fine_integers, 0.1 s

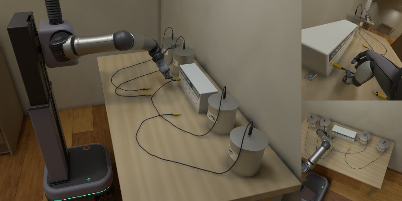R 598 -155 59, 47 -5 -88, -11 -99 0, 14, tips 14 21 90, 14 58 91, 5 36 62, -9 34 55. Base. Camera 185 -1408 795, 19 81 -56, 97 -24 -2
59798,-15547,5916,30128,-1695,7627,1385,1386,2066,9033,1427,5783,9127,539,3638,6186,-863,3409,5482,0,0,0

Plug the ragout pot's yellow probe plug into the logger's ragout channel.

53667,-15259,6729,30271,-1045,7651,1378,1370,2010,9005,1428,5743,9126,539,3622,6229,-862,3430,5533,10,3,0
